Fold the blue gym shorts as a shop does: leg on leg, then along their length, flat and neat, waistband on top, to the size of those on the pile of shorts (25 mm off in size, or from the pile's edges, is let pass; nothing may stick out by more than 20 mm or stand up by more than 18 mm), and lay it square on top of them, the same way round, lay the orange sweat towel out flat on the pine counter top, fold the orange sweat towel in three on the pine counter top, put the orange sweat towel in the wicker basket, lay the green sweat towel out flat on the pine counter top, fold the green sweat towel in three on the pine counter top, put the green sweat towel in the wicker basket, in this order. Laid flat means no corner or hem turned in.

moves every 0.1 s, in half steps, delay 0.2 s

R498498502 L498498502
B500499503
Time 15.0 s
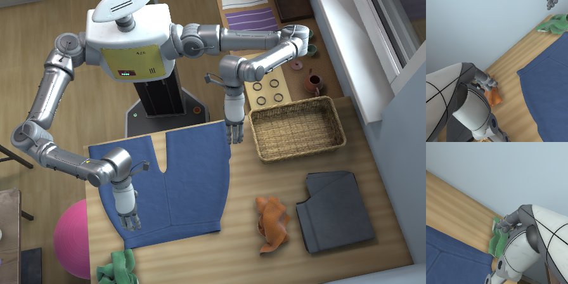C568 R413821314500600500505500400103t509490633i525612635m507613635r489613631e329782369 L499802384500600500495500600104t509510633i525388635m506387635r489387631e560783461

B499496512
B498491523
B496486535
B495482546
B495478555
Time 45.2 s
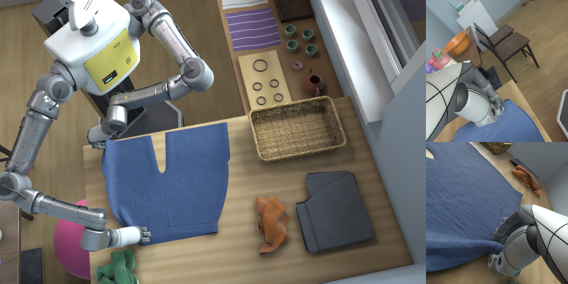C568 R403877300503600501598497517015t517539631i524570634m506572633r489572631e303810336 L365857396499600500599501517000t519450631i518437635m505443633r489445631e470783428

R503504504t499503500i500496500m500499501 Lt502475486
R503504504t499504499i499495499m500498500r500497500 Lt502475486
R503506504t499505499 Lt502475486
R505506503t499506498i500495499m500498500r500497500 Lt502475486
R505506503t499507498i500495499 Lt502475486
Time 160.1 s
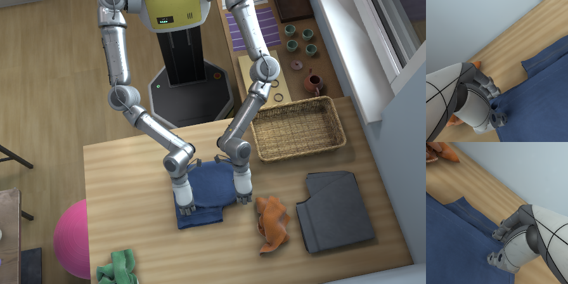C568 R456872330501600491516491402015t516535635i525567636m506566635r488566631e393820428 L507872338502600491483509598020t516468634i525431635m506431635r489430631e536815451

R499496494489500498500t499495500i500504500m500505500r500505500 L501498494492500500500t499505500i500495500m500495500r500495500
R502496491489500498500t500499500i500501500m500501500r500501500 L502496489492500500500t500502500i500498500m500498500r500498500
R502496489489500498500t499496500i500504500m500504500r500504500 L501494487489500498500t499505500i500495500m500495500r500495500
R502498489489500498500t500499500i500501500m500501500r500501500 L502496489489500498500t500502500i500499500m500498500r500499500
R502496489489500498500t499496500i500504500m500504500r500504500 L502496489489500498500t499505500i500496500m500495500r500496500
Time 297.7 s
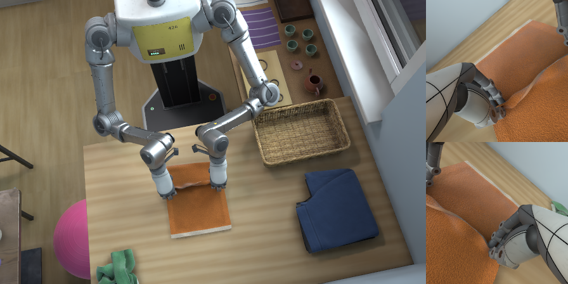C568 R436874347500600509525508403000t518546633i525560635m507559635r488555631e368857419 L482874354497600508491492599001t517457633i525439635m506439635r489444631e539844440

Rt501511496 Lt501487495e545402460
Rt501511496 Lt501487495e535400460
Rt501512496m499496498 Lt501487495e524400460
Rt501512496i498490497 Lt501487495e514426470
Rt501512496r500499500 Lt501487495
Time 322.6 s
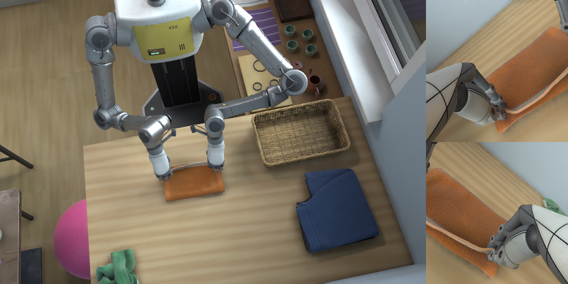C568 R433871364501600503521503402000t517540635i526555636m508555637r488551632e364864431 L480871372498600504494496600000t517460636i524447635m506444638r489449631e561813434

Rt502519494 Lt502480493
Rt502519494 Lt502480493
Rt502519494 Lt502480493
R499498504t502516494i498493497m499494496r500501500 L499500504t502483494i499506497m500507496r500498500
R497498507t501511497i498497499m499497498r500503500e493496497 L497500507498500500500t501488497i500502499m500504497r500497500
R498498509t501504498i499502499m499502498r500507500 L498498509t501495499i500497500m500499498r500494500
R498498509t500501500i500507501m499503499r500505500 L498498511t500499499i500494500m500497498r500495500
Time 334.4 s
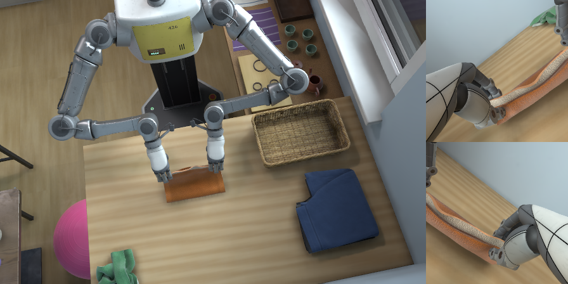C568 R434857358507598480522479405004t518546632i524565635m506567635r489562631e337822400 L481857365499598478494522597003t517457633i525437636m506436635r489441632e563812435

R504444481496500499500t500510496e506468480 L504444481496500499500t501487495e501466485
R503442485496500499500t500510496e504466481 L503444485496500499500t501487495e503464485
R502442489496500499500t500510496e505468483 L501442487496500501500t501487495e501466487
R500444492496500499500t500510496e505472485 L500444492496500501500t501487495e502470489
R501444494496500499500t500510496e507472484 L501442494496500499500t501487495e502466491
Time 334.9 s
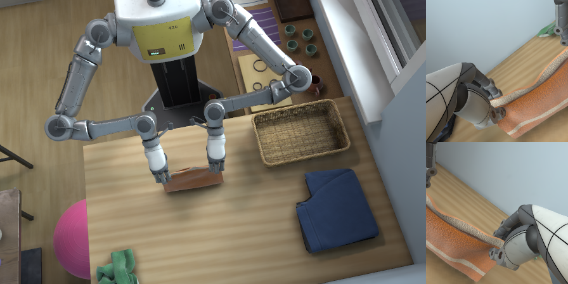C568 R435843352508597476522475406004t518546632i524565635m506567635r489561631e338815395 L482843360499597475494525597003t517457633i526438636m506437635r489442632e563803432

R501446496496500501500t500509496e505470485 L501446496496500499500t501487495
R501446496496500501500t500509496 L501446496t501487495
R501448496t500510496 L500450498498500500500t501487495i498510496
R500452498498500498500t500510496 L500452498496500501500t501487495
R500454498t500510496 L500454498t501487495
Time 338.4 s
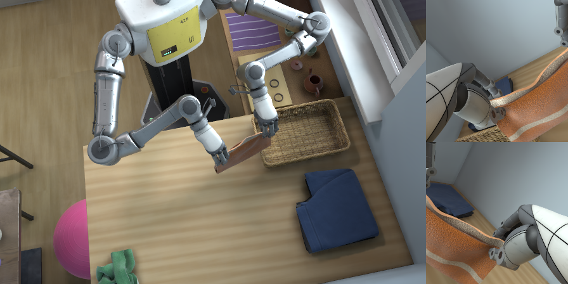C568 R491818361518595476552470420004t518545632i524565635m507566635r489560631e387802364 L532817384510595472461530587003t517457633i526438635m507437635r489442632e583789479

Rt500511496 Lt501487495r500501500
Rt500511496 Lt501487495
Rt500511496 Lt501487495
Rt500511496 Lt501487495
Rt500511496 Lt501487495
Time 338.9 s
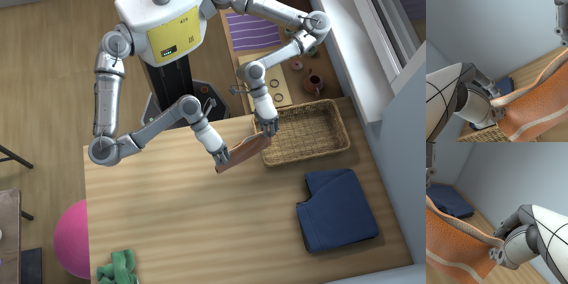C568 R490818361518595476552470420003t518545633i524565635m507566635r489560631e387802364 L531817384510595472461530587003t518456633i526437636m507436635r489442632e583789479

Rt500511496 Lt501487495
Rt500511496i499490497 Lt501487495
Rt501511496 Lt501487495
Rt501511496 Lt501487495
R509498506500502500500t501511496 L511498502500502500500t501487495
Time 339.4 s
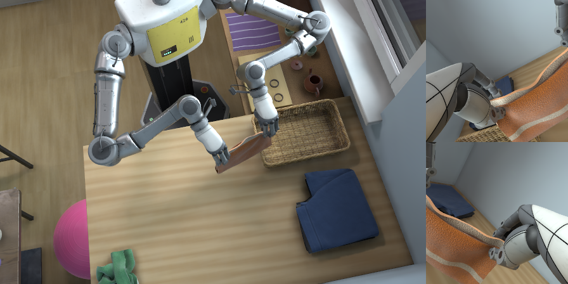C568 R490818361518595476552470420003t518545633i524565635m507566635r489560631e387802364 L531817384510595472461530587003t518456633i526437636m507436635r489442632e583789479

R521498512500504500500t501511496r500499500 L523498503500504500500t501487495
R532496516500506500500t501511495m499495498 L536496505500506500500t501487495
R537496519500508500500t501511495 L542496506500508500500t501487495
R541496520498508500500t501512496 L546496505498508500500t501487495
R543498522498510500500t501512496 L548496504498508500500t501487495
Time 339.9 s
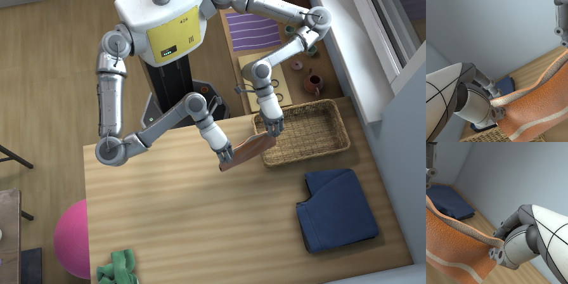C568 R495818363517595476549470418004t518545633i524564635m506566635r489560631e393802364 L537817384510596472464529588003t518456633i526437636m507436635r489442632e585788484

R548498523500510500500t501512496e571498508 L552498505500510500500t501487495
R550498522500510500500t501512495e571496510 L554496505500510500500t501487495
R552498522500510500500t501512495e572496514 L557496507498510500500t501487495
R554496523500512498500t501512495 L560498506498512500500t501487495
R556496523498512498500t501512495 L561498508500512500500t501487495
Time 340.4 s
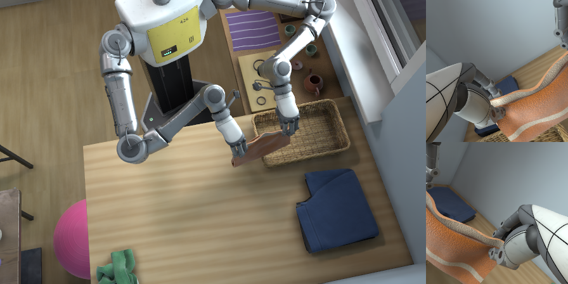C568 R508818368515595474542470414003t518545633i524564635m506565635r489559631e411802365 L551817385507596471472530591003t518456633i526437636m507436635r489442632e589785496

R556500523498512500500t501512495 L563496507500512500500t501487495e506478538
R558498523500512500500t501512495 L563496507498512500500t501487495e505474536
R560500524500510500500t501512495 L565498509498510500500t501487495
R566502525500508498500t501512495 L571500510500508500500t501487495
R573504526500506498500t501512496i499490497e571490538 L576502511500508500500t501487495
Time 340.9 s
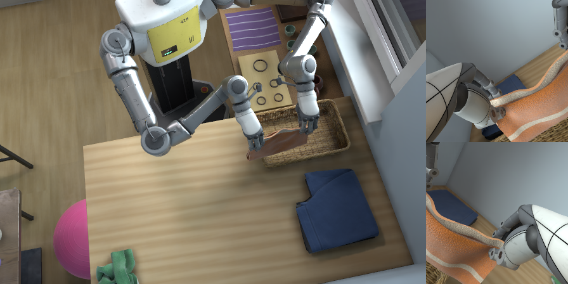C568 R526818374511595472531470410003t518545633i525564635m506565635r489559631e436801373 L570817387503595470483530594003t518456633i525437636m507437635r489442632e591778511

R573508526500506498500t501512496e569480539 L576506513500508498500t501487495
R568510525500506498500t501512496e564464534 L574510513500506498500t501487495
R557514521500506498500t501512495e553458528 L564512511500506500500t501487495
R544514515500506498500t501513495m500495498e544458524 L551514508500506500500t501487495
R526516509500506500500t501513495e528474519 L534514505500504500500t501487495
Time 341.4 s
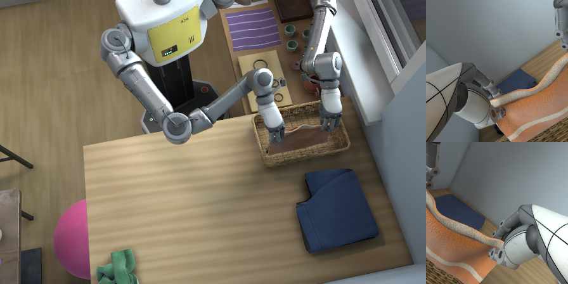C568 R544820380510595471526470408003t518545633i525564636m506565635r489559631e450797381 L589820389501595470489530595003t518456633i525437636m507437635r489442632e591774517

R513520503502504500500t501513495e515490511 L519520502500504500500t501487495
R506528501t501513495e507490505 L506528499502502500500t501487495
R502538502504500499500t501513495e503502504 L502538500504500499500t501487495
R500542500504500501500t501513495e499516504 L500544500506500499500t501487495
R500546498504500501500t501513495e497524505 L500546500t501487495
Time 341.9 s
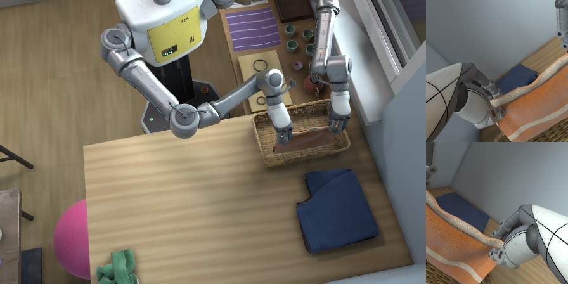C568 R550827381508596472523471407003t518545633i525564636m506565635r489559631e457790385 L596826390499596471492529595003t518456633i525437636m507437635r489442632e591774517

R498544498504500499500t501513495e499524504 L498544498504500499500t501487495
R498540498t501513495 L498540498t501487495
R496524499502500500500t501513495 L496526501t501487495
R496508499t501513495 Lt501487495
Rt501513495 Lt501487495
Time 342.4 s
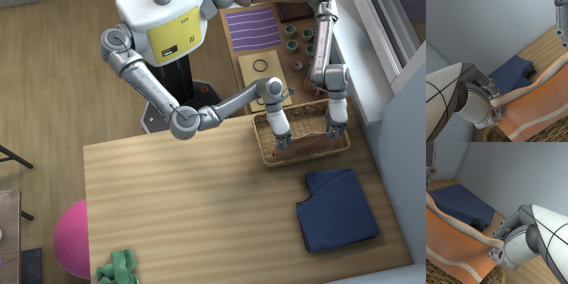C568 R550839381508597475523474406003t518545633i525564636m506565635r489559631e457796386 L597838390500597475492525596003t518456633i525437635m507437635r489442632e591779514

Rt501513495 Lt501487495
Rt501513495 L496498501t501487495
Rt501513495 Lt501487495
Rt501513495 Lt501487495
Rt501513495 L494498501t501487495
R496496501t501513495 Lt501487495
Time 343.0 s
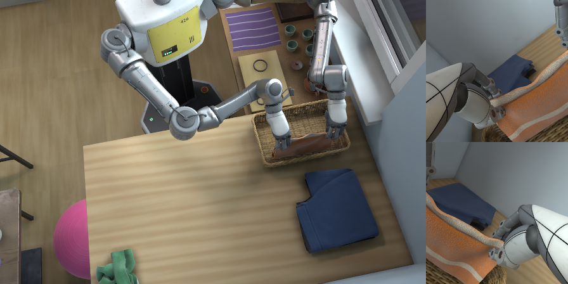C568 R550840381508597476523474406003t518545633i525564636m506565635r489559631e456796386 L597839390500597475492525596003t518456633i525437635m507437635r489442632e591780514

Rt501513495 Lt501487495
Rt501513495 Lt501487495
Rt501513495 Lt501487495
Rt501513495 Lt501487495
Rt501513495 Lt501487495
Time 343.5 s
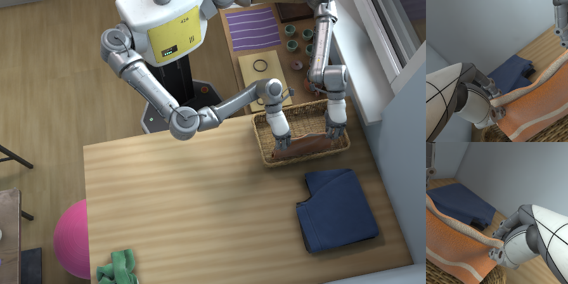C568 R550839381508597476523474406003t518545633i525564636m506565635r489559631e456796386 L597839390500597475492525596003t518456633i525437635m507437635r489442632e591780514

Rt501513495 Lt501487495
R496500503t501513495 Lt501487495
R497506505t501513495 L497504505502500500500t501487495
R498512509502500502500t501513495 L498512509t501487495
R496516511t501513495 L496516511502500500500t501487495
R497518513502500500500t501513495 L497518513502500502500t501487495
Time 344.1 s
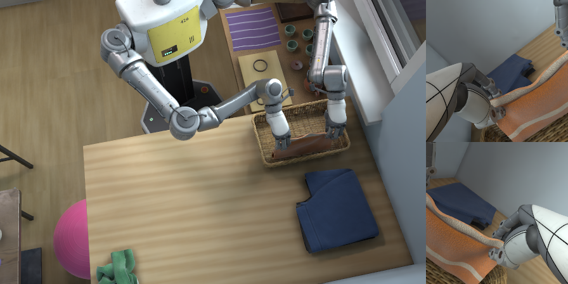C568 R550841381508597476523475406003t518545633i525564636m506565635r489559631e456797386 L597840390500597475492525597003t518456633i525437635m507437635r489442632e591780514

R497518515504500499500t501513495 L495518515504500501500t501487495
R495520517504500501500t501513495 L495518517504502499500t501487495
R494520522504500501500t501513495 L494520520506502499500t501487495
R495518524506500501500t501513495 L495520524506500501500t501487495
R495518526506500501500t501513495 L493518526506500501500t501487495
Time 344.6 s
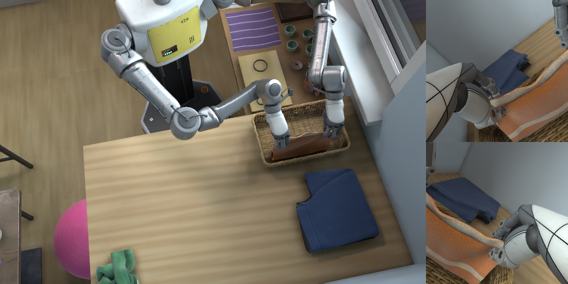C568 R550847386507598479523478405003t518545633i525563636m506565635r489559631e457801388 L596846395500598479493521597003t518456633i525437635m506437635r489442632e591782516

R494518528507500503500t501513495 L494518528506500501500t501487495
R494520528507500503500t501513495e506510511 L494518528506500501500t501487495
R494520528506500501500t501513495e504510509 L494520528508500500500t501487495
R493522526509500502500t501513495e504516511 L494522528510500500500t501487495
R493524526511500502500t501513495e502516510 L491524526510500500500t501487495
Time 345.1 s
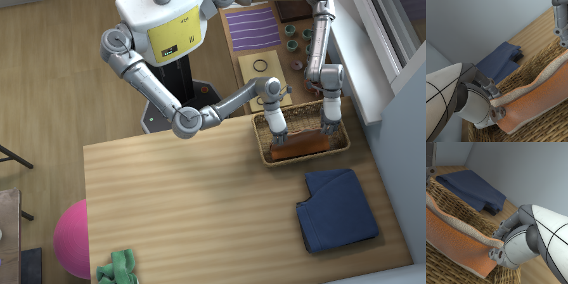C568 R549852393505599485523484404003t518544633i525563636m506565635r489559631e458805390 L596852402499599485492515599003t517457633i525438635m506437635r489442632e591782520

R493526524511500502500t501513495r500499500 L491524526510500500500t501487495
R495524524511500502500t501513495 L493524524511500502500t501487495
R495524524511500502500t501513495 L494524522511502502500t501487495
R494526522509498502500t501514495 L494524520510502500500t501487495
R493526518509498502500t501514495 L493524518510500500500t501487495
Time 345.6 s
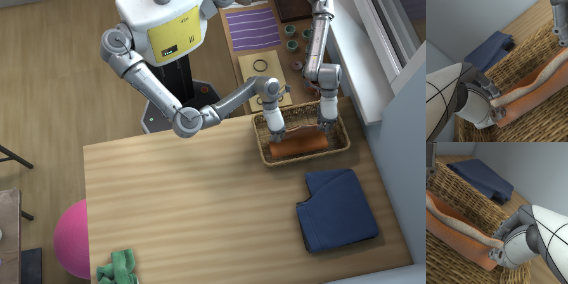C568 R548859399504600494524493403003t518544633i525563635m506565635r489559631e458808392 L595858408498600493492506599003t517457633i525438635m506438635r489442632e591781521

R495524515509500502500t501514495 L495524515508500500500t501487495
R495524513509500502500t501514495i498490497m500495499 L495524515508500500500t501487495
R495522513509500502500t501514495 L495524515508500500500t501487495
R496520511508500500500t501514494 L494522511508500500500t501487495
R496520509506500501500t501515494i499490496m500495498r500499500 L496520509508500500500t501486495
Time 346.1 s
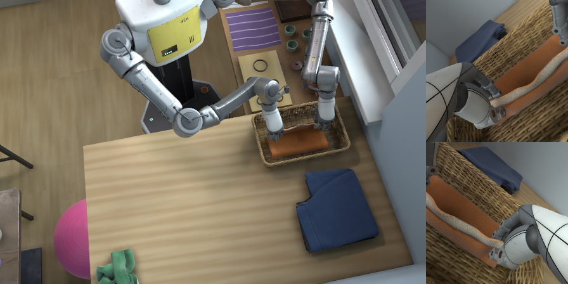C568 R547867404501600503524502403003t517544634i525562636m506564635r489558631e457814394 L594866413497600502493497600003t517457633i525438635m506438634r489442632e591783520

R495520507506500501500t501516494 L495516507506500499500t501486495
R495514505504500501500t501516494e503502504 L495512505504500499500t501486495
R496506503t501516494 L497508505t501486495
R498502502t501516494 Lt501486495
Rt501516494 Lt501486495
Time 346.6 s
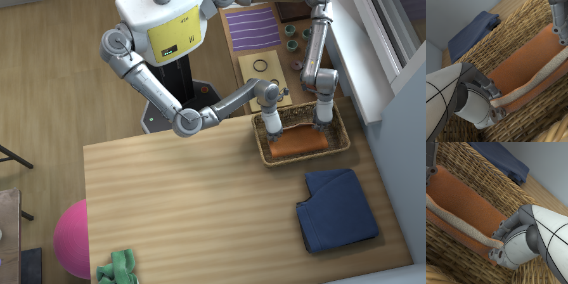C568 R547871406500600507524507403003t517544634i525562635m506564635r489558631e457816395 L593870415497600507492493599003t517457633i525438635m506438634r489442632e591784519

Rt501516494 Lt501486495
Rt501515494 Lt501486495
Rt501515495 Lt501486495i498509497
R496498503t501509497i498494498m500497499r500502500 L496498503t500492497i499506498m500502500r499498500
R495498505t500500499i499498499m500499500r500505500 L497496505t499500500i499501500m500499501r499495500
R495498507t498491500i500504500m500503500r500509500 L497496507t499508501i500494500m500494501r500492499
Rt499494500i500501500m500499500r500505500 L497498507t499505501i500497501m500498501r500494500
R495498505t499492500i500505500m500503500r500506500 L497498505t499508500i500494500m500495500r500494500
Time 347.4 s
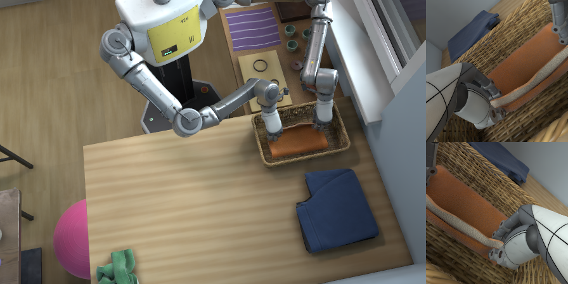C568 R547871407500600507524507403004t517543634i525563635m506564635r489559631e457816395 L594870416497600507492493599004t517459634i525438635m506438635r488441632e591784519

R495498505t499496500r500502500 L497496505t500503500i500499500m500499500r500498500
R495498505t499495500i500508500m500507500r500506500 L497496507t499504500i500496500m500496500r500495500
R495498507t500499500i500505500m500504500r500502500 L497496507t500501500i500499500m500499500r500498500
R495498507t499496500i500508500m500507500r500505500 L497498507t499503500i500496500m500495500r500495500
R497498505m500503500 L497498507t500501500i500499500m500498500r500499500
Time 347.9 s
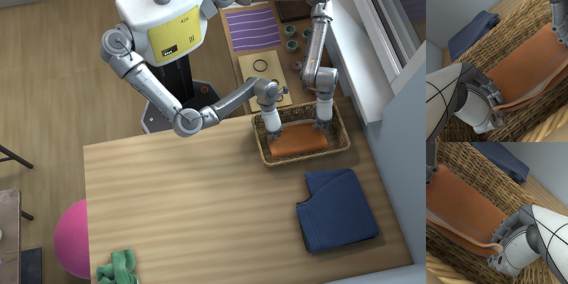C568 R546871408500600507524507403020t516533634i525569635m506569635r489569631e457816396 L594870417497600507492493599019t516467634i525432636m506432635r489432631e591784521

R497498505t499494500i500509501m500505500r500506500 L497498507t499504500i500496500m500495500r500496500
R495498505t499497500i500506501m500502500r500503500 L495498505t500501500i500499500m500499500r500499500
R495498505t499495500i500508500m500505500r500505500 L495498505t499504500i500496500m500496500r500496500
R495498505t499493500i500510500m500507500r500507500 L497496505t499507500i500493500m500494500r500493500
Rt499492500i500511500m500509500r500508500 L497496505t498510500i500490500m500490500r500490500
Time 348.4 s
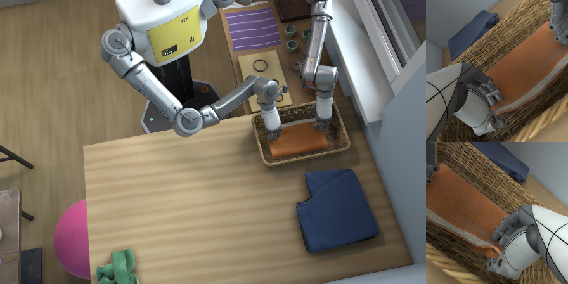C568 R546871409500600507524507403032t515528634i525578635m506575635r489575631e457816396 L593870419497600507493493599026t515470634i525428635m507428635r488428631e591783522

R498494502m500508500 L496494503i500492500m500491500r500492500e501492494
R498480500m500506500 L498480500t499505500i500495500r500495500
R498464500i500499500m500503500e507478492 L498462500m500498500
R498450500i500495500m500499500e509460486 L496450501
R495442497i500494500m500497500e512442479 L495444497
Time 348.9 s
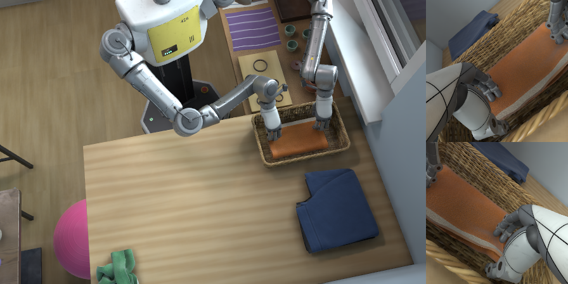C568 R546869410500600507524507403051t513519634i525589635m506585635r489583631e457816396 L593869419497600507493493599046t514480634i525418636m507418635r488418632e591781522

R494438489i500495500e508424472 L493436487
R492436479e503412467 L490434480
R488434470e495416466 L486436470
R480438465e489420468 L480438465
R477444466494500499500e486428472 L476444464494500499500
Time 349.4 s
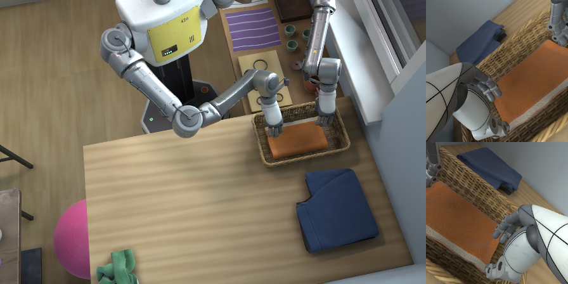C568 R545853407500600507524506403048t513519634i525583635m506583635r489583631e458795387 L592852416497600507492493599047t513481634i525417636m507417635r488417632e591773522

R471450467487500497500e481448475 L470452465487500499500
R467458468485500497500 L467460468485500499500
R464466467487502497500 L465464469485500499500
R465474470489500498500 L465474470487500499500
R470480476492500500500 L470482476490500500500
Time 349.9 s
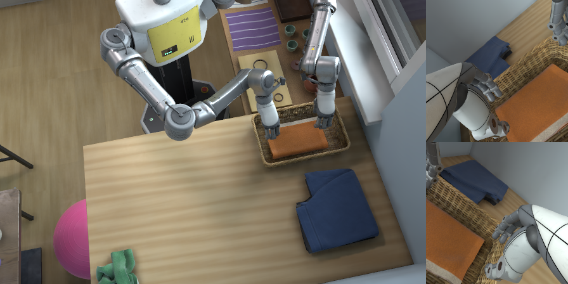C568 R539841398502600499524499403047t513519634i525583635m506583635r489583631e453783381 L587840407498600500492500600047t513481634i525417636m507417635r488417632e591771519

R483488487494500499500 L481490488
R493496497
L498498502498500500500
hold
R496498501
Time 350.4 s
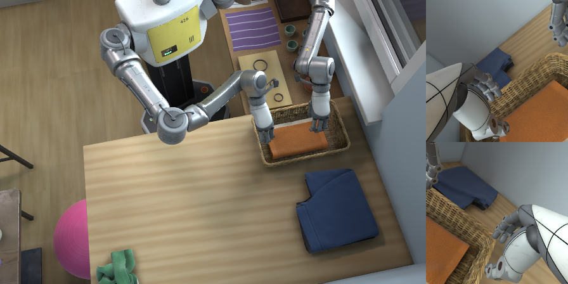C568 R534837393504600493524492403047t513519634i525583635m506583635r489583631e448781377 L581836402498600493492507599047t513481634i525417636m507417635r488417632e591773518

B500500499
B500500490
B500500474
B500500457
B500499445
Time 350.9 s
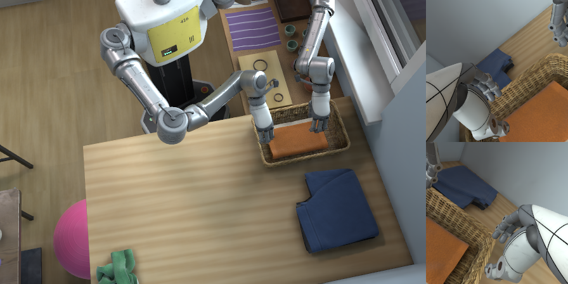C568 R532837391503600492522492403047t513519634i525583635m506583635r489583631e444781376 L579836399497600492494508600047t513481634i525417636m507417635r488417632e591773512

B500499436
B500499432
L496496503 B500500434
B500500441
B500500452
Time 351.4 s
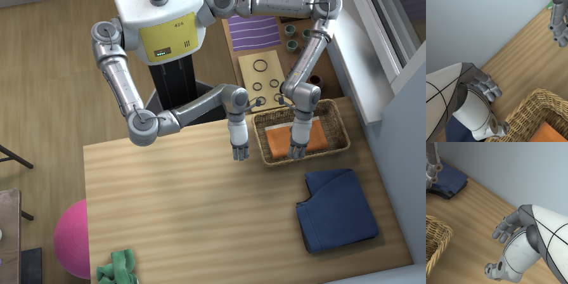C568 R503837371502600492500492400047t513519634i525583635m506583635r489583631e414781377 L552836369496600493516507598047t513481634i525417636m507417635r488417632e588773476

B501499466
B501500483
hold
hold
hold
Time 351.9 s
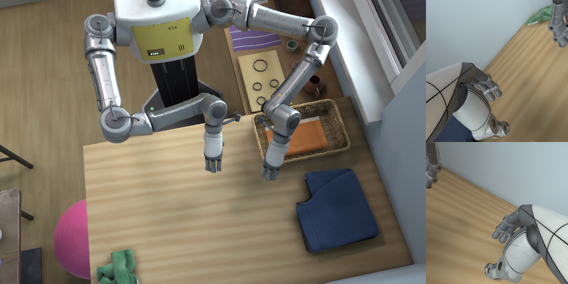C568 R485837363501600492487492401047t513519634i525583635m506583635r489583631e400781380 L533836354496600494529507595047t513481634i525417636m507417635r488417632e584773459

hold
hold
hold
hold
hold
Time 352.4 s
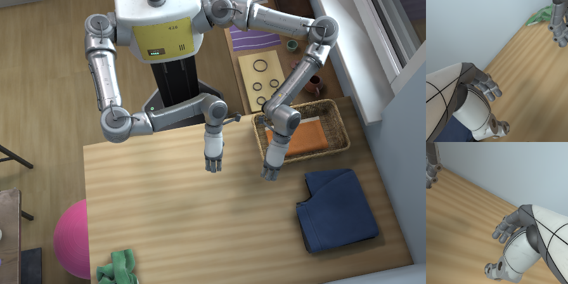C568 R486837363501600492487492401047t513519634i525583635m506583635r489583631e400781380 L533836355495600494529507595047t513481634i525417636m507417635r488417632e584773459

R481498490500498500500t500502500i500498500m500498500r500498500
R462498475500494500500t500504500m500499500
R450498466500492500500t500501500i500499500
R445498460500492500500t500502500i500499500
R442500457500492500500t500507499i500495499m500498500e437494493
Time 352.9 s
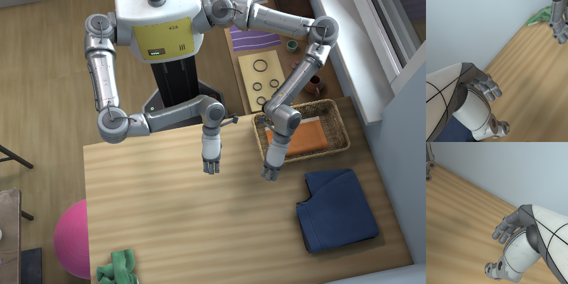C568 R481837360501600492490492401044t514521634i525581635m506582635r489582631e393781378 L533836355495600494529507595047t513481634i525417636m507417635r488417632e584773459

R440498455500490500500t500499500i500499500m500499500e432490496
R435498452500488500500t500498500i500501500e426492497 Le497502495
R428500450500488500500e422492500
R425502446500490500500e423498504
R425494442498488500500e424496508
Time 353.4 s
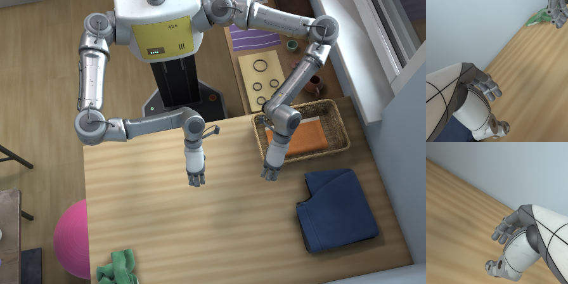C568 R465838348501600492500492400042t514522634i525580635m506581635r489581631e373779377 L533837355495600494529507595047t513481634i525417636m507417635r488417632e584773460

R421500445500488500500e421498512
R419502443500488500500e424496516
R418502441500486500500e430494515
R418500440498486500500e433490520
R416504442500486500500
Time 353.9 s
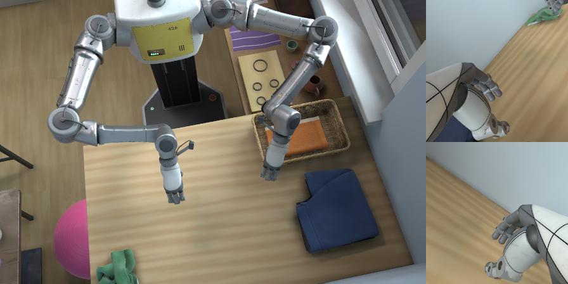C568 R447838334501600493510492401043t514521634i525581635m506581635r489581631e356777380 L533836355495600494529507595047t513481634i525417636m507417635r488417632e584773460

R416500442500488498500
R416502442500490500500
R416508442500492500500e459496517
R415514444500492500500e462496516
R411520447502492500500
